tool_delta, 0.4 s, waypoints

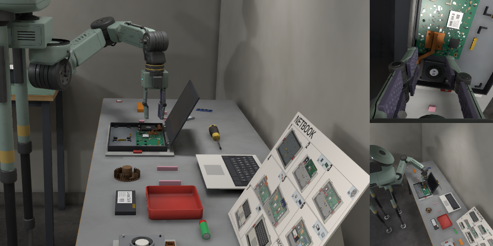R -87 505 1868, 0 100 0, -96 0 -27, 38. Base. Camera 592, 1 28 96, 100 -4 0

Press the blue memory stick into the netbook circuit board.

R448465480500500428500 B500500500
